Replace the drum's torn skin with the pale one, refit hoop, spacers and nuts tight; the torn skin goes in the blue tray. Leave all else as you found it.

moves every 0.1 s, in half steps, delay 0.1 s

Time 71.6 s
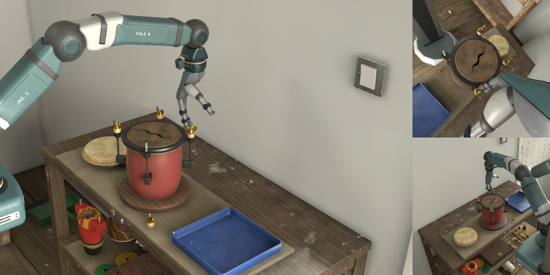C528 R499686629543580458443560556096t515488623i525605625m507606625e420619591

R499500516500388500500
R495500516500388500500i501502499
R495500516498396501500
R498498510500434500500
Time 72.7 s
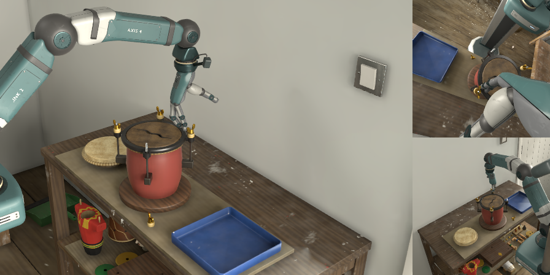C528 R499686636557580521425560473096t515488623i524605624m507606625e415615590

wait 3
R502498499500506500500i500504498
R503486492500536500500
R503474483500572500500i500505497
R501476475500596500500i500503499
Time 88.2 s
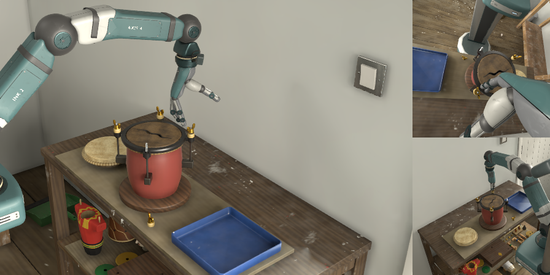C528 R499682633560580499420560502096t515488623i524605624m507606625e415615590

R497496468500612500500
R489498470500614500500
R482498473500616500500
R477500476500616500500
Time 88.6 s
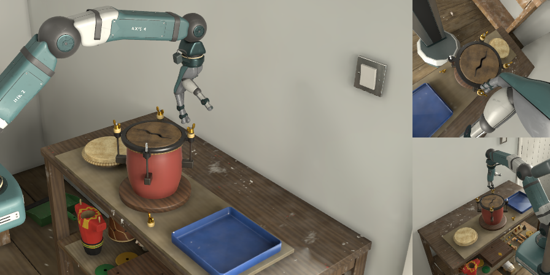C528 R497681624539580454449560561096t515488623i524605625m507606625e417616589

R473500482500614500500
R470498486500614500500
R468500494500614500500
R468500503500614500500
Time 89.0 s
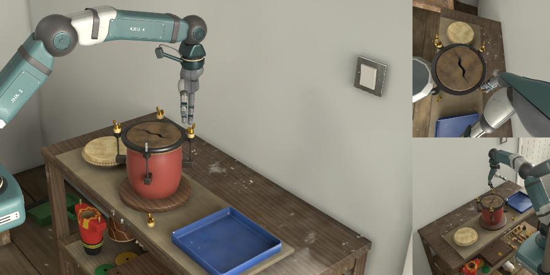C528 R489681620490580441513560579096t515488623i524605625m507606625e416614586

R468500512500614500500
R470500515500614500500
R473500523500614500500
R480498526500616500500
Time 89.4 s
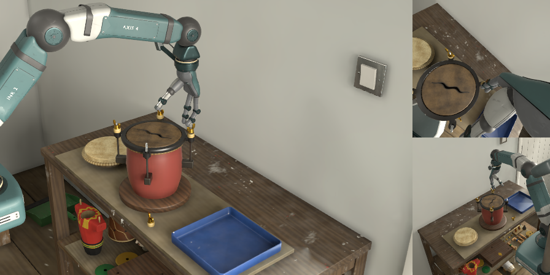C528 R481681624449580468568560542096t515488623i524605625m507606625e413610584

R487500531500616500500
R492500533500614500500
R499500534500614500500
R506500533500614500500
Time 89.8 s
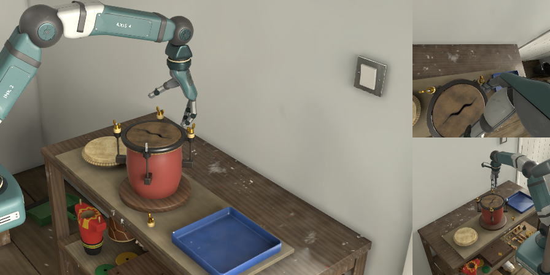C528 R478681633443580518576560476096t515488623i524605625m507606625e409608583

R512498532500614500500
R519500528500614500500
R524500521500616500500
R529500517500616500500
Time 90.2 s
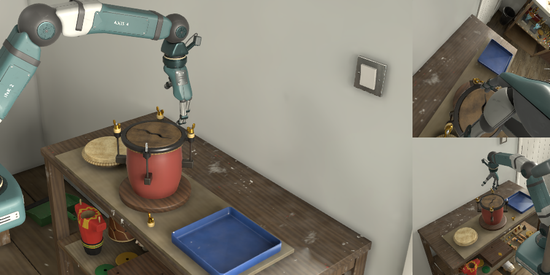C528 R482681641476580555531560426096t515488623i524605625m507606625e408607585

R531504509500614500500
R533510503500612500500
R530520498500604500500
R526528494500590500500
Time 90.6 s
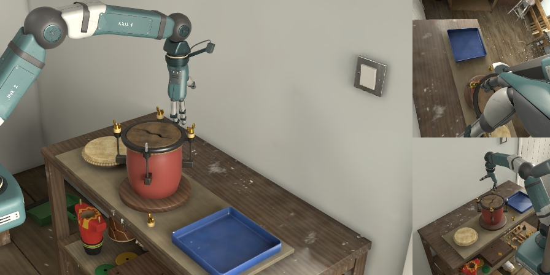C528 R490681642520580557473560425096t515488623i524605625m507606625e410610588

R515520495500556500500
hold
hold
hold
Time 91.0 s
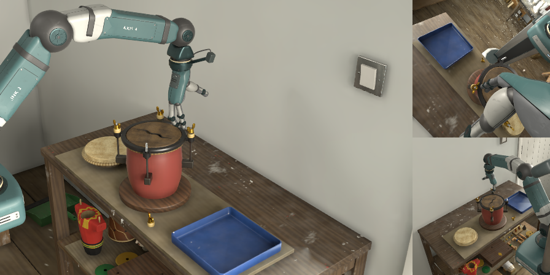C528 R494685641542580543444560443096t515488623i524605625m507606625e413613589

hold
R497500495500460500500
R493500490500418500500
R487498488502402499500
R484500490500400500500
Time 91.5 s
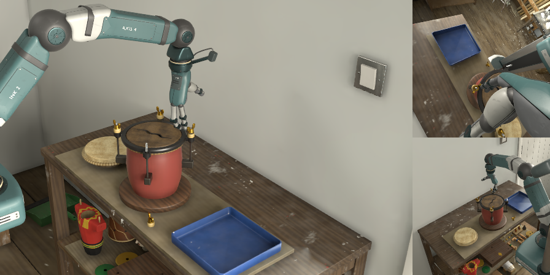C528 R493685640528580553463560429096t515488623i524605624m507606625e412611588

R484500490500400500500
R487498488500400500500
R491498487500400500500
R491500487500398500500
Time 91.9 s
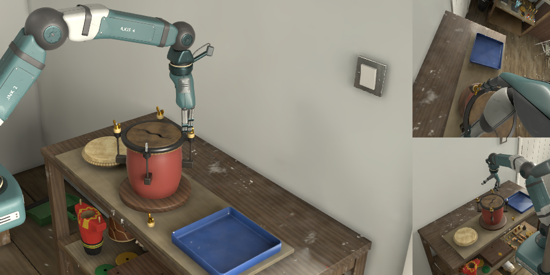C528 R488685638484580558521560423096t515488623i524605624m507606625e411610585

R493500486500398500500
R496500484500400500500
R501500484500400500500
R502500486500400500500
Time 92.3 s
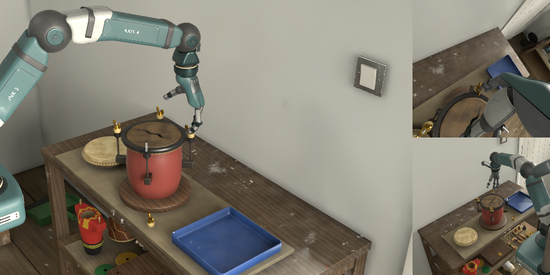C528 R486685635451580536564560453096t515488623i524605624m507606625e414611585

R503500485500400500500
R505500484500398500500
R509500487500398500500
R510500488500402500500
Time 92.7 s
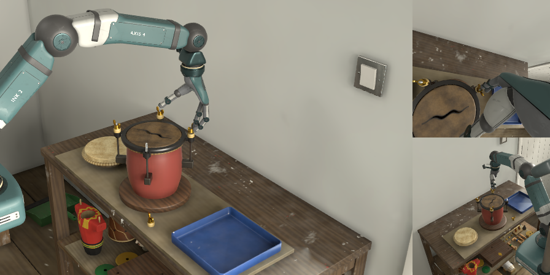C528 R486685629441580487578560517096t515488623i524605624m507606625e417614586

R509500491500414500500
R508500494500428500500
R507500496500446500500
R505500497500462500500
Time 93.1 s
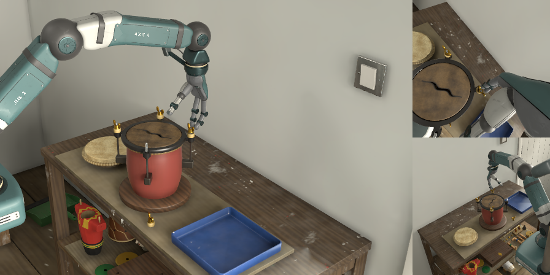C528 R489685626461580454552560561096t515488623i524605624m507606625e419617588

R504500498500480500500
hold
hold
hold
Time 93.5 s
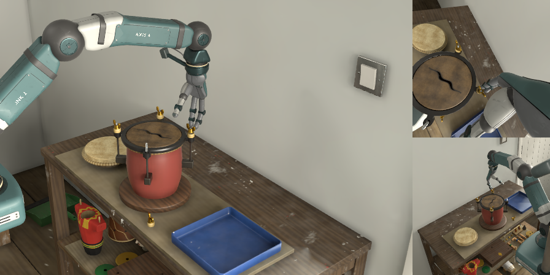C528 R490685625470580448540560569096t515488623i524605624m507606625e420618588

R500478500t500508502i500496501m500495500
R500460500t500517502i500488501m500487500
R498472501503504496500t500517501i500488500
R500494504504510491500t500512500m500488500
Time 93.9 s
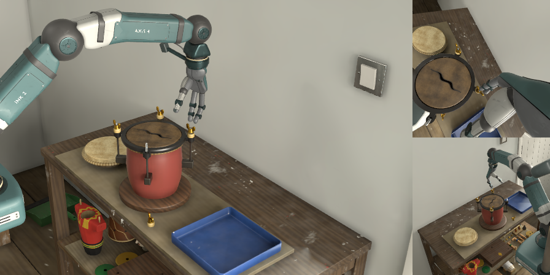C528 R490680625470580448541560569084t515498625i523596627m507598625e419617588

R503506505507514487500t500510499i500492499m500488500
R503506505510514484500t500513500i500488500m500488500
R503508505513516482500t500514500i500487500m500488500
R503508505515520481500t500511500i500488500m500488500
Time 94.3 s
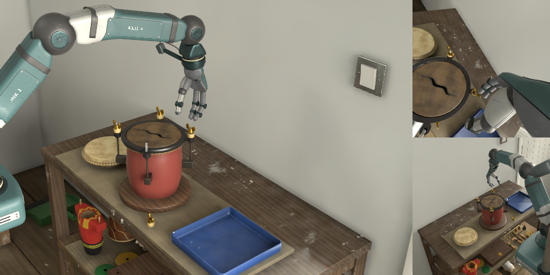C528 R491681627474586456553551568056t515513624i523584625m507584625e415613586

R504510507517522480500t500499500i501500500m500499500
R502512508519524477500t500503500i500498500m500498500
R502512508522524477500t500498500m500499500
R502512508522522477500t500504500i500496500m500496500
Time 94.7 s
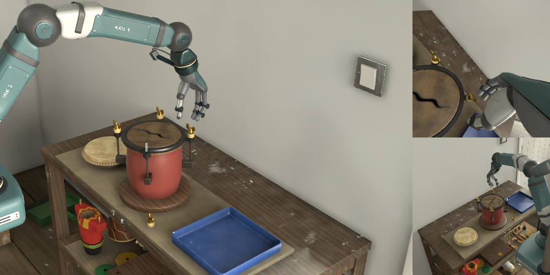C528 R492684629480593470569535563046t515517624i524579625m507578625e408607582

R502512508521520480500t500502500i500496500m500496500
R502512508520518483500i500499500m500499500
R501510506519516484500t500506499i500498500m500498500
R502510504518514486500t500501500i500499500m500499500
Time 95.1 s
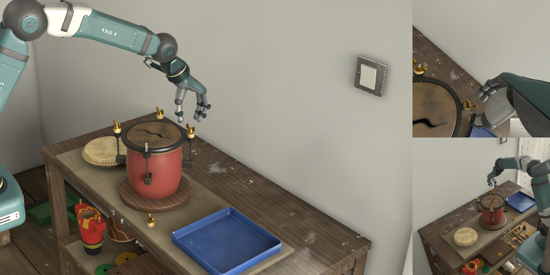C528 R493687631493599489583512554039t515521624i524575625m507574625e402602578

R502508504515512490500t500505499i500497499m500497499
R500506504512508492500t500498500i500498500m500499500
R499502503506504495500
R500500500
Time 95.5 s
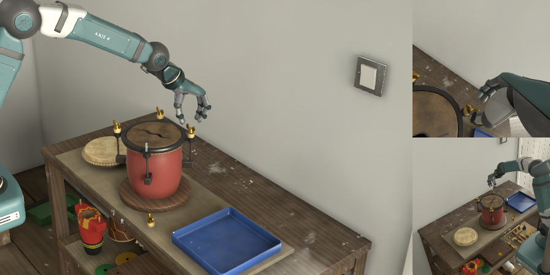C528 R493689632500600500588501548034t515524624i524572625m507572625e399601577

hold
hold
R500514500
R500528500
R500534500
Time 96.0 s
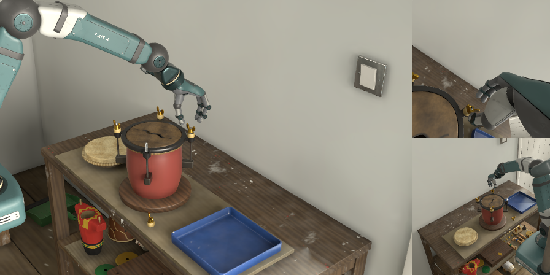C528 R493689632500600500588500548036t515522624i524572625m507572625e399601577

R500534500
R500532500
R500530500
R500518500
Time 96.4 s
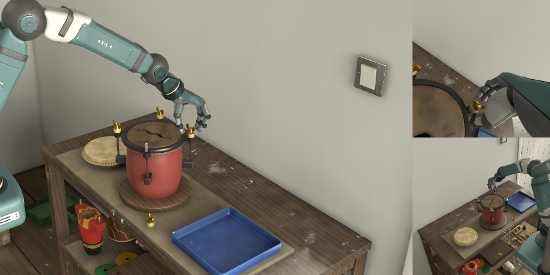C528 R493697632500600500588500548036t515522624i524572625m507572625e402602578

hold
R500500500
hold
Rt500504500i500495500m500495500
hold
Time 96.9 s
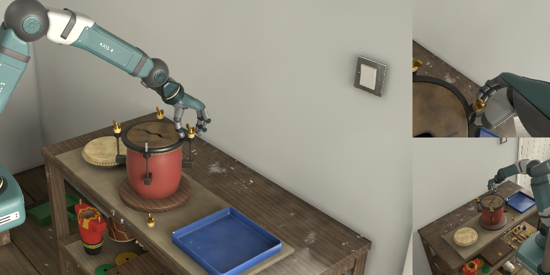C528 R493699633500600500588500548035t515522624i524572625m507572625e403603579

Rm500495500
Rt500503500i500495500m500495500
Rt500503500i500495500m500495500
Rm500495500
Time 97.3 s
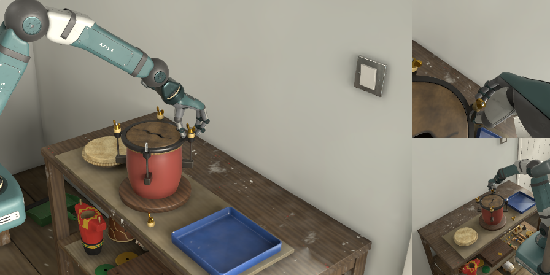C528 R493699633500600500588500548026t515526624i524567625m507567625e403603579

Rt500503500i500495500m500495500
Rt500503500i500495500m500495500
Rt500503500i500495500m500499500
Rt499504501i500495500m500501500
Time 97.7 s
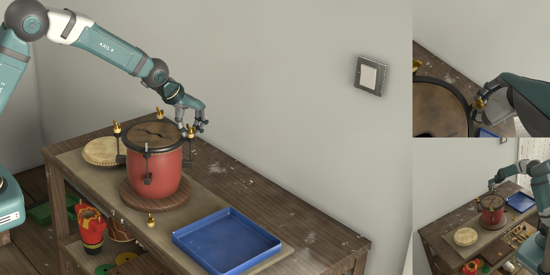C528 R493699633500600500588500548016t516529624i524560626m507561626e403603579

Ri500500499
Rt500501500i500499500m500498500
Rt501504498i499497499m500495498
Rt501507497i499494498m499493497
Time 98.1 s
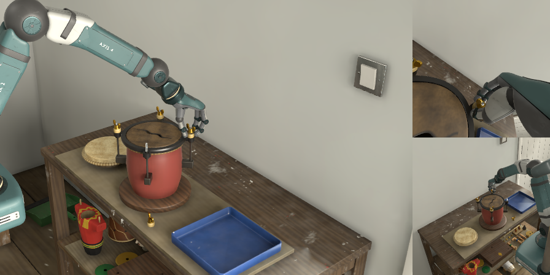C528 R493699633500600500588500548015t515531625i524560626m507562626e403603579

Rt501505498i499495498m499495498
R499492498
R499482498t500505499m500496499
R499468498t500507498
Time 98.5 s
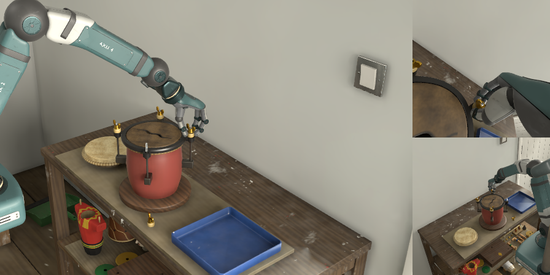C528 R493698633500600500588500548013t516531624i524558625m506561625e402603579

R497462499m500495498
R499458498i499495499
R499460498
R500474500t500506498i499496499m500496498
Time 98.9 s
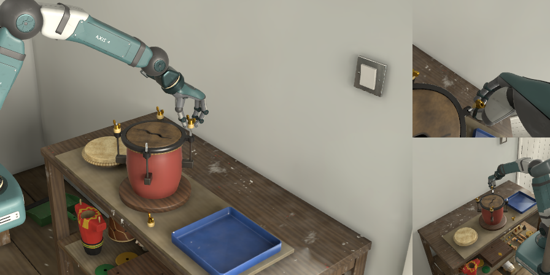C528 R493690632500600500588500548013t515531624i524558625m506560625e400601577

Rt500505499i500498499m500497499
hold
hold
R493494481500502500500
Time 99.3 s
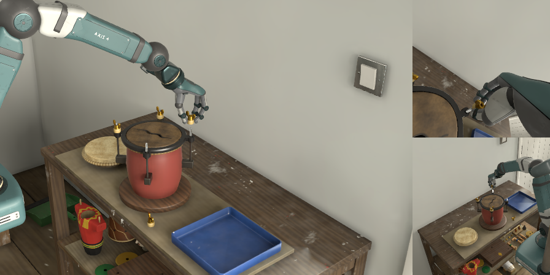C528 R493688632500600500588500548013t515531624i524558625m506560625e399600577

R484490459500506500500
R473492433500510500500
R468496415500512500500
R466498407500514500500
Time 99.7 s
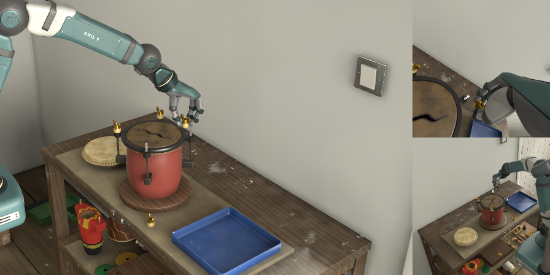C528 R489687622500600500590500543013t515531624i524558625m506560625e394598572

R464500404500516500500t501507498i499497499m500496498
R465500401498518501500t501508498
R465502401499518503500
R467516405498518501500i499496499
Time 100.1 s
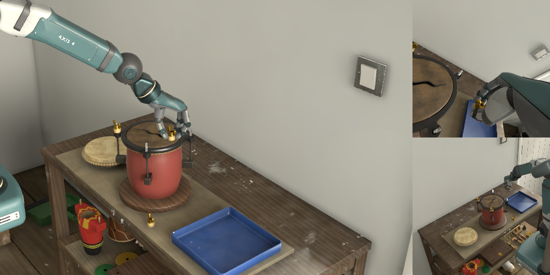C528 R482687605501600501594499534013t516531624i524558625m507560625e382594564

R472536413498516501500
R482564438498512501500
R491588464498508501500
R498600483t500507498i499497499
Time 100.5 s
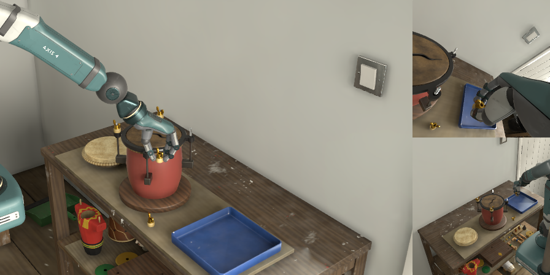C528 R475697588500600500598500522013t516531624i524557625m507560625e377593561

R501602493t500506498i500498499m500497499
R500602496t500507498i500497499
R499602498t501508498m500496499
R500600500
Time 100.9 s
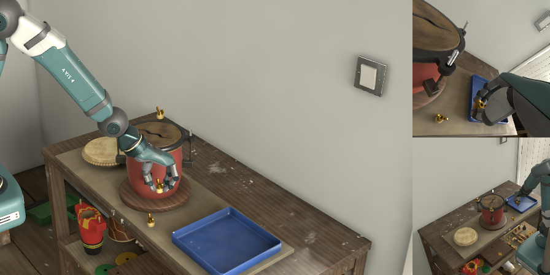C528 R475719586500600500598500521013t515531624i524557625m507560625e392596564

R500600500
R500594500i499496499m499495498
R500582500
R500560500
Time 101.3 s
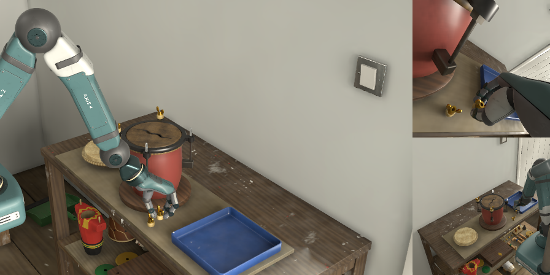C528 R475740586500600500598500521013t516531624i524558625m507560626e411605569

R500540500t500506498i499497499m500496498
R499528498t500505499i499498499m500497499
R500522500
R500512500
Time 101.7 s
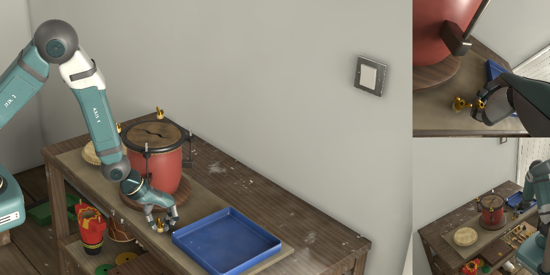C528 R475749586500600500598500521013t516531624i524557625m506560625e420612570

hold
hold
Rt500503499i500499499m500499499
Rt500499500i500499500m500499500
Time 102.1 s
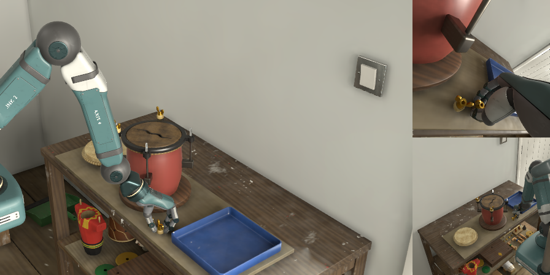C528 R475750586500600500598500521013t516531624i524558625m506560625e421613571

Rt500498500i500502500m500502500
Rt500496500i500504500m500504500
Rt500492500i501512500m500510500
Ri500511500
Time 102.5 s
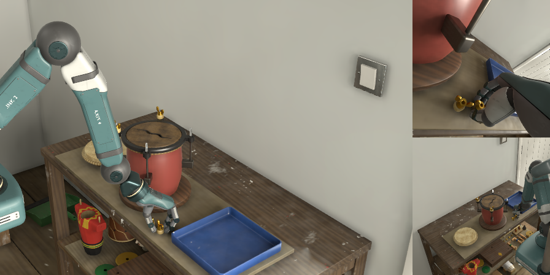C528 R475750586500600500598500521019t515528624i524560625m506563625e421613571

Rt500497500m500506500
hold
hold
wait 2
R500474500t500488500i500512500m500512500
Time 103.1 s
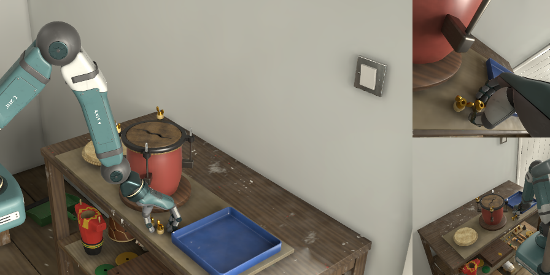C528 R475750586500600500598500521032t515523624i524570625m506570625e421613571

R500442500t500476500i500524500m500524500
R498410501t500469500i500530501m500534500
R498390501t500474499i500523500
R500376500
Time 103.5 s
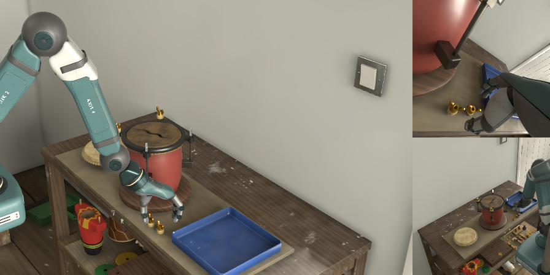C528 R475739586500600500598500521074t515503625i524592626m506592626e412606569

R500372500i500505498
R500368500
R501368502501500502500
R497372513505506504500
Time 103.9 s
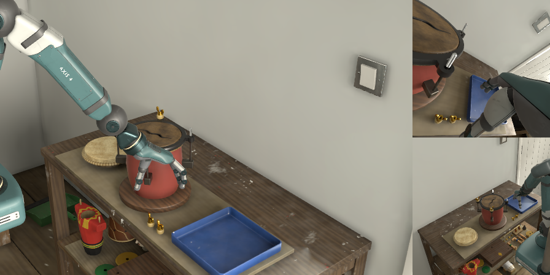C528 R475711586500600500598500521096t515488623i524605624m506606626e388595563

R493380530513512512500
R484416569524528526500
R476454607533544539500
R473478628534554545500
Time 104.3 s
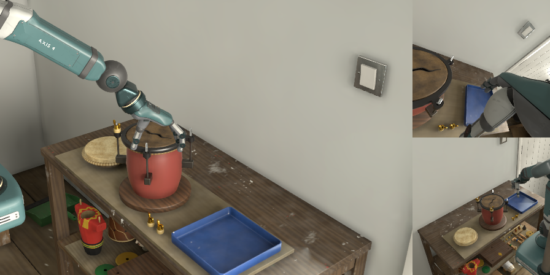C528 R472687594492599511599507511096t515488623i524606624m506606626e373592561

R472484635530560545500
R473486637523562545500
R475488641516566544500
R480492645508568543500
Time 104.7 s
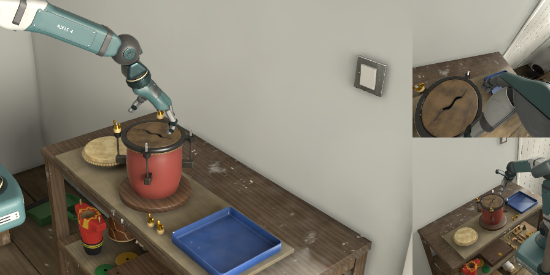C528 R466682622472587540588540474096t515488623i524606624m506606626e381594567

R481494644499568538500
R485496633494566532500
R487500619490562525500
R489502593491550518500
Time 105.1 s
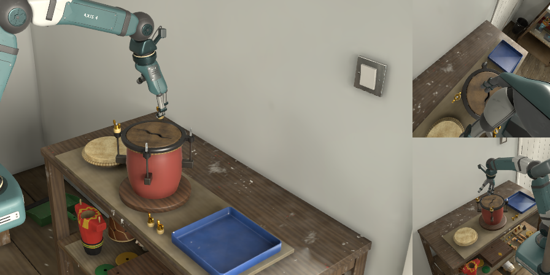C528 R463680652473579555550561439096t515488623i524606624m506606626e394600582

R494502568492536511500
R498502535496520505500
R501502511
hold
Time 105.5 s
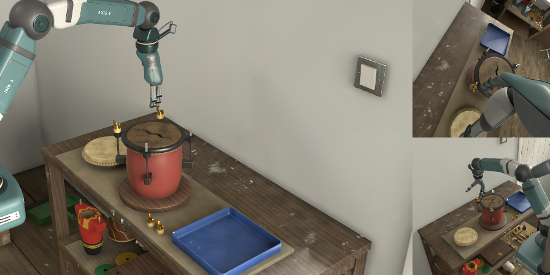C528 R462680667481580557525560424096t515488623i524606624m506606626e400607594

hold
hold
R499510498
R499522498
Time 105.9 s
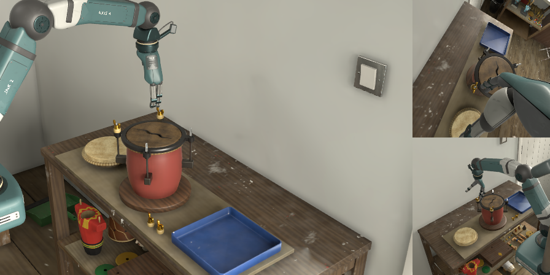C528 R462680667481580557525560424096t515488623i524606624m506606626e400608594

R502528499
R502528499500492500500
R501518493500454500500
R499506489500412500500
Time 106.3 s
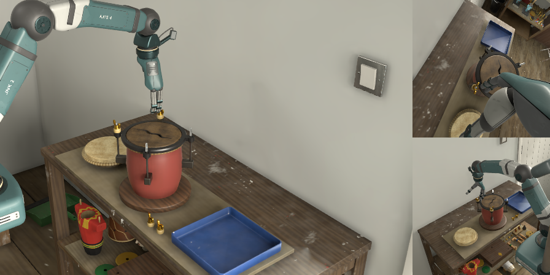C528 R462686667480580557527560425096t515488623i524606624m506606626e401608595

R501500484500392500500
R500500482500390500500
R503500483500388500500
R507500483500388500500
